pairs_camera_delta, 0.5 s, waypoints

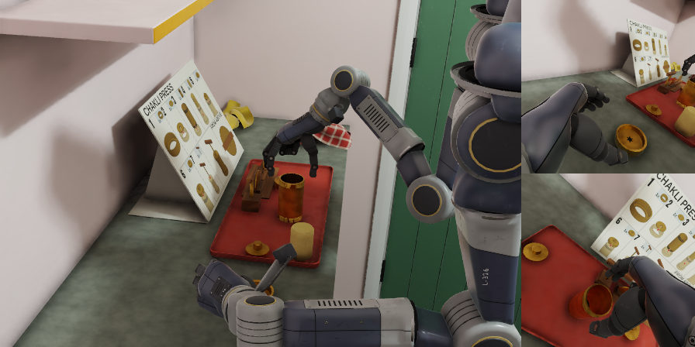R 70 -7 1367, -2 90 44, -99 -7 9, 78, tips 15 0 124, 24 93 125, 7 93 125, -10 40 66, -21 39 60. L -37 191 1060, 24 23 94, 84 44 -33, 85, tips 15 3 124, 21 -97 126, 4 -97 125, -13 -97 122, -28 -98 106. Base. Camera 1511, 3 -90 -44

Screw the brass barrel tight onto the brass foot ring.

R: position x=-1 y=+19 z=+9 rotation rx=+0.0 ry=+0.0 rz=+0.1 grip=-1 thumb thumb_x=+0 thumb_y=+0 thumb_z=+0 index index_x=+0 index_y=+0 index_z=+0 middle middle_x=+0 middle_y=+0 middle_z=+0 ring ring_x=+0 ring_y=+0 ring_z=+0 little little_x=+0 little_y=+1 little_z=+0 | L: position x=+0 y=+0 z=+0 index index_x=+0 index_y=+1 index_z=+0 middle middle_x=+0 middle_y=+0 middle_z=+0 ring ring_x=+0 ring_y=+0 ring_z=+0 little little_x=+0 little_y=+0 little_z=+0
